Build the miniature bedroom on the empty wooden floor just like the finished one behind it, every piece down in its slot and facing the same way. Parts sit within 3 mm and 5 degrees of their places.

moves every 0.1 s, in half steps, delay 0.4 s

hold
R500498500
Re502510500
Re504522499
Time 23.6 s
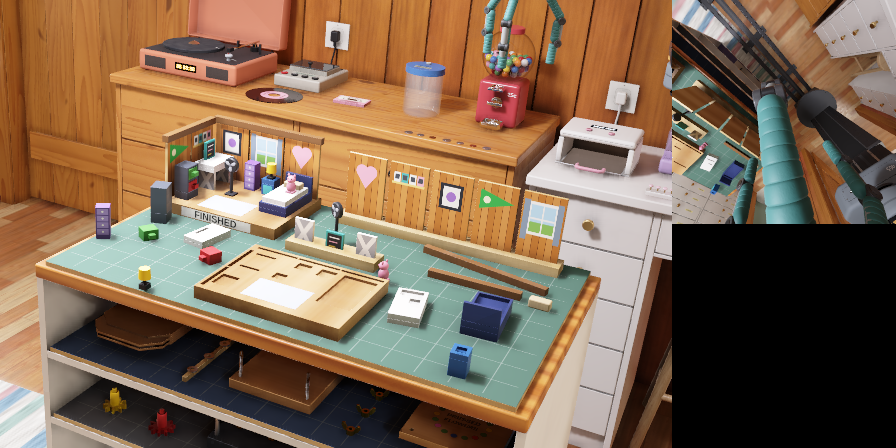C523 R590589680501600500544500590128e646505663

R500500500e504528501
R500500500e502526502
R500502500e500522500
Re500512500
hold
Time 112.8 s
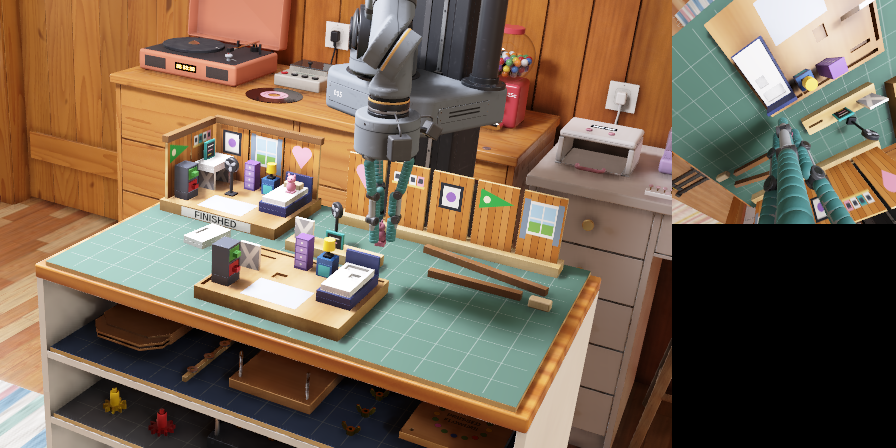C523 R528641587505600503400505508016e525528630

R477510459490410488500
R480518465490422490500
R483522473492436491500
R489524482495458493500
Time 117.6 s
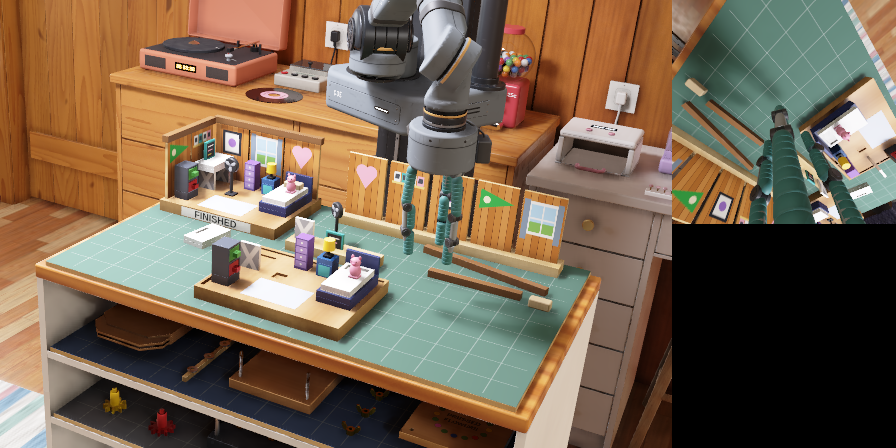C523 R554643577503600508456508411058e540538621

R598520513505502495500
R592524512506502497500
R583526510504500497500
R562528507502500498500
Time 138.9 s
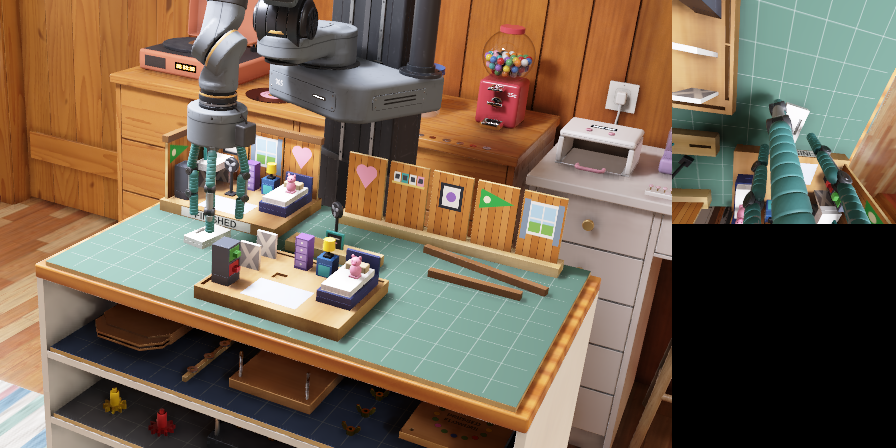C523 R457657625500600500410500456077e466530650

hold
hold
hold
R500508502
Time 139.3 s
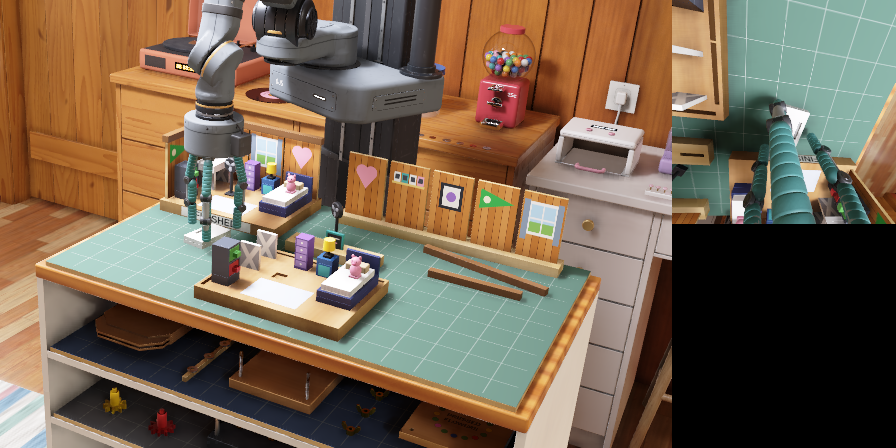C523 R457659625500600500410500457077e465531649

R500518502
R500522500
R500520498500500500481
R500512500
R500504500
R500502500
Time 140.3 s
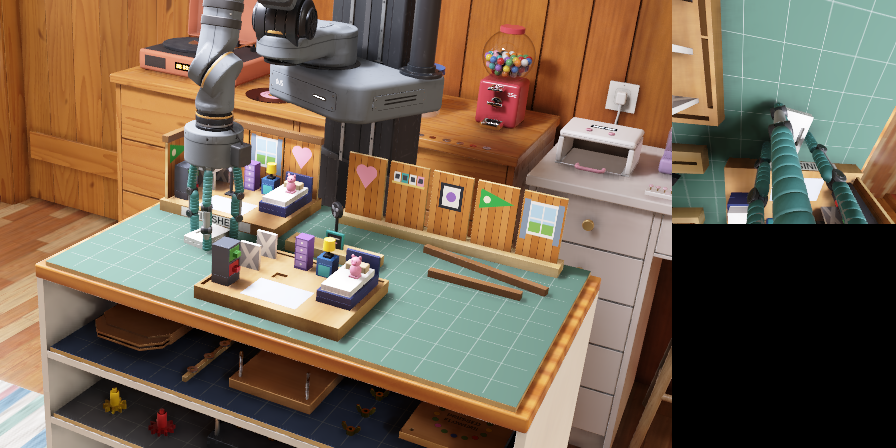C523 R457664625500600501410500457064e464535646

R502474498
R510452490500498500500
R522436478500496500500
R539436455502494502500
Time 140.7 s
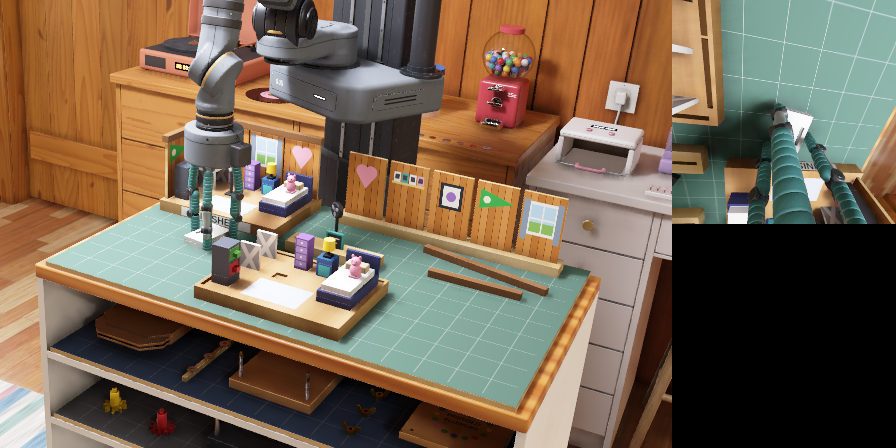C523 R457664625500600501410500457063e464534647

R552446438503492504500
R560460426503490504500
R561470422500488502500
R560478426500488502500
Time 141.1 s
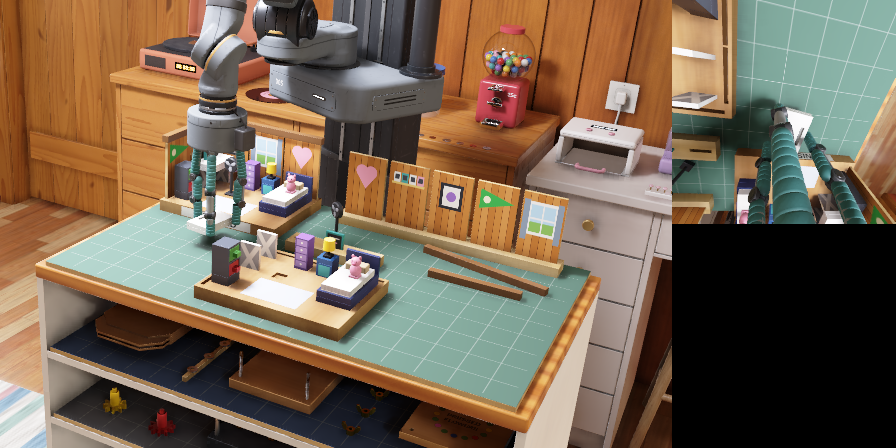C523 R460652622500600500410500455063e470527651

R557486431500490502500
R547496443500492502500
R533506460500494502500
R518514476
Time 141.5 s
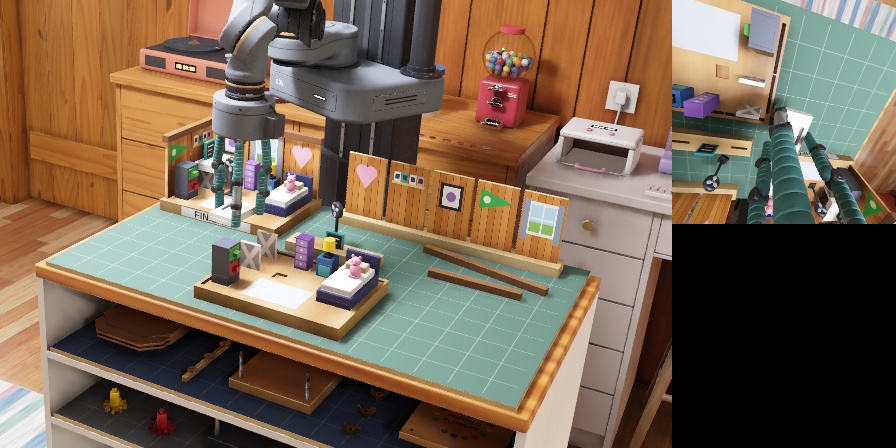C523 R473644606498600502414499449063e481529646

R508516488
R501510496
hold
hold
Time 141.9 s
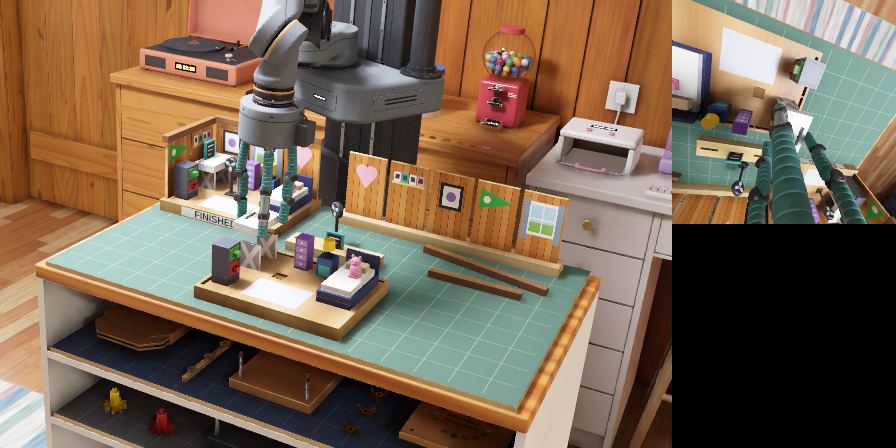C523 R482644595496600504417499444063e488534639

hold
hold
R500504500
R500508498500498502500
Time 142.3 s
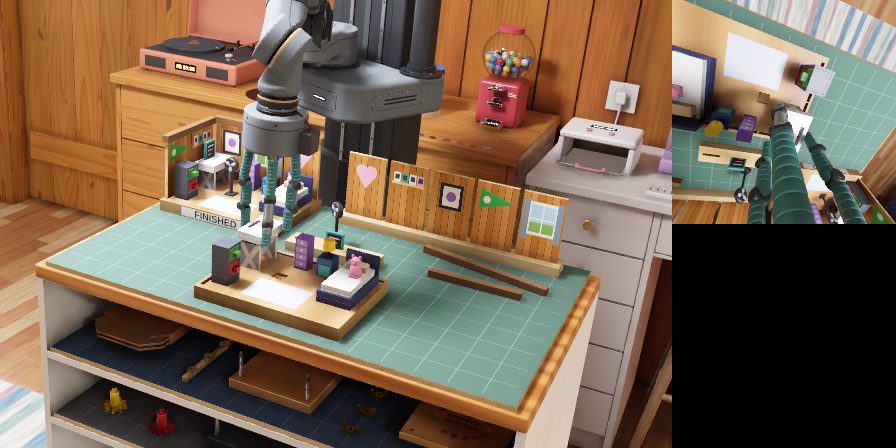C523 R483646594496600503417498444063e488535639

R500510498
hold
R500504500
R498502502
hold
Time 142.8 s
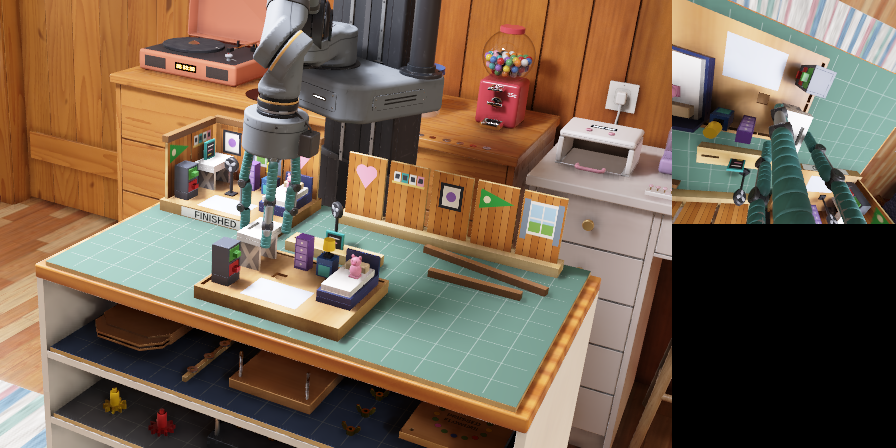C523 R483647594495600503418498443063e488536638

hold
R498500500497500496500
R498500500497500494500
R498502500497500492500
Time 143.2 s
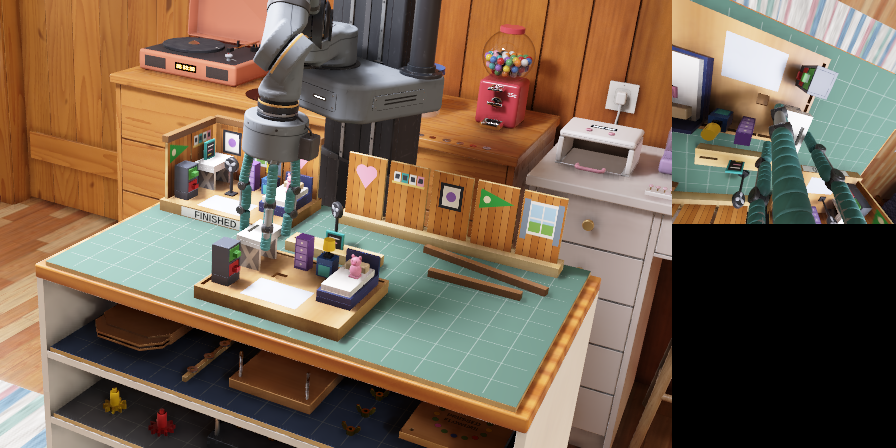C523 R482648594495600503418498443063e488536638

R500502500497500494500
R502504500497500496500
R502504500
hold
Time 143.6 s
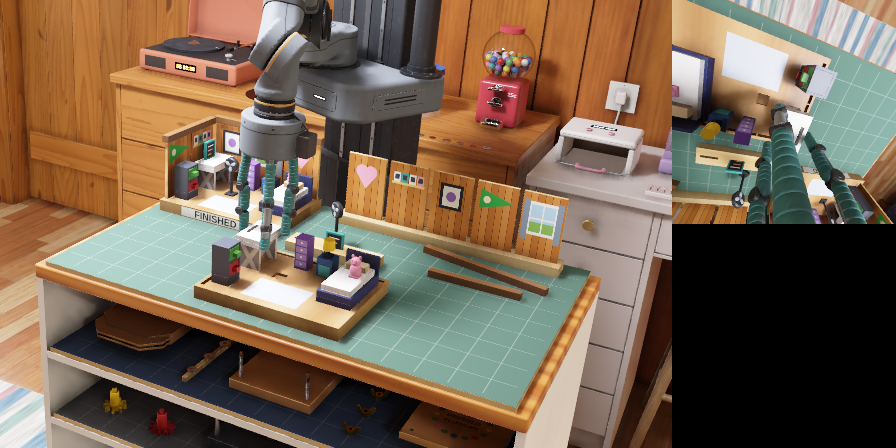C523 R482648594499600501418500443063e486536639

hold
hold
R500500500500500500510
R500500500500500500509
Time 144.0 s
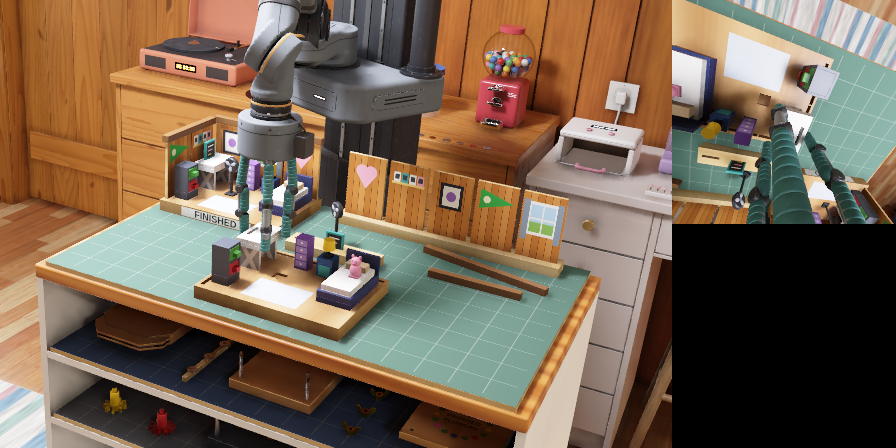C523 R482649594500600500418500443063e485536639

hold
hold
R500492500
R500474502
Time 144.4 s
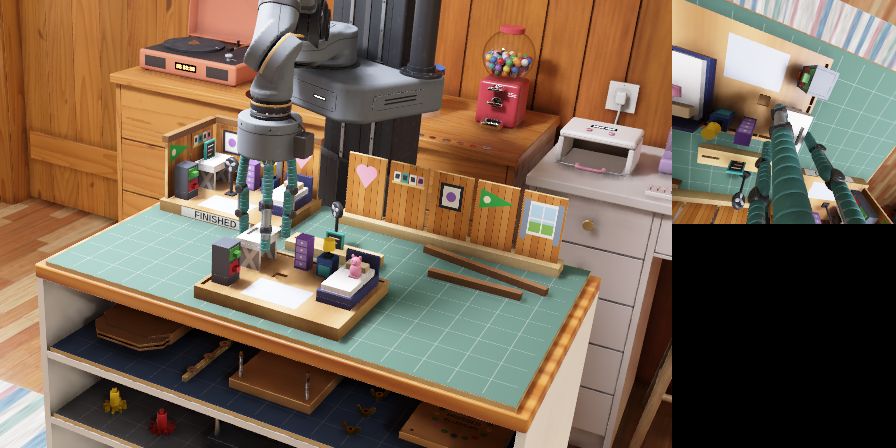C523 R482649594500600500418500443068e485536639

R510460510500518502460
R529456525503546504460
R547464536503570504460
R556480541501584506464e555468523
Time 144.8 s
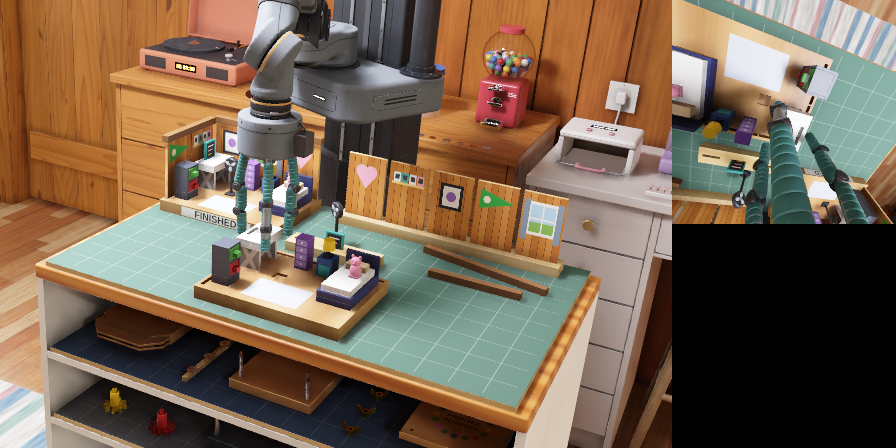C523 R482646594500600500418500443072e485534640

R556492543501590506500
R559496544501592506500
R557500545499592508500
R557504547497592509500
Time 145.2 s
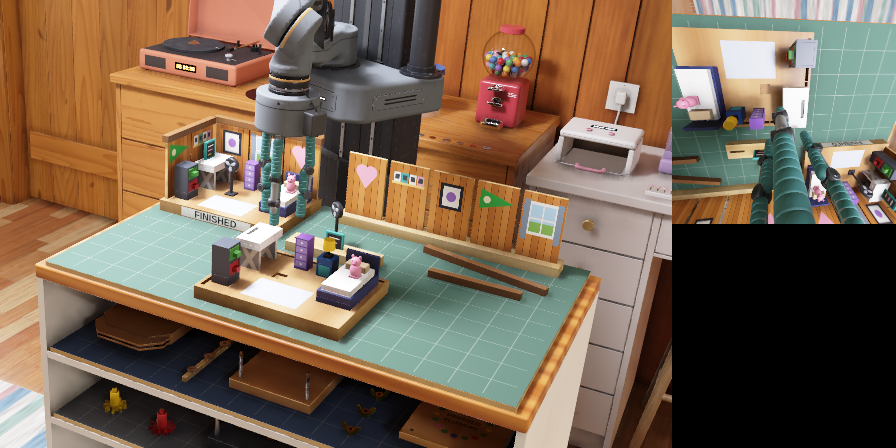C523 R491639601497600501401498487044e493527646

R554514543497586509500
R551528536497578507500
R535538526499556504500
R514540512498526502500
